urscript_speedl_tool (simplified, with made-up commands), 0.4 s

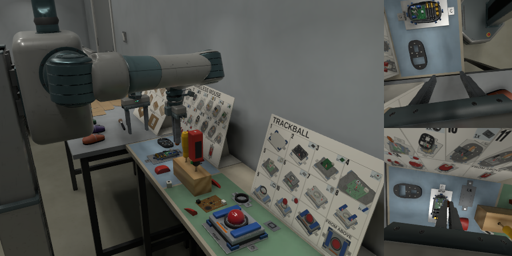R -83 571 1338, 1 100 0, 44 0 -90, 6. L -281 585 1511, 0 100 0, -87 0 -49, 76. Base. Camera 656, -1 36 93, 100 3 0

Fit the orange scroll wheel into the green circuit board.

right: speedl(in_tool([-0.028, -0.040, 0.045, 0.00, 0.00, 0.00]), a=5)
right: rq_move(255)
left: speedl(in_tool([0.001, 0.000, 0.000, 0.00, 0.00, 0.00]), a=5)
left: rq_move(105)
set_base([0.000, 0.000, 0.000])
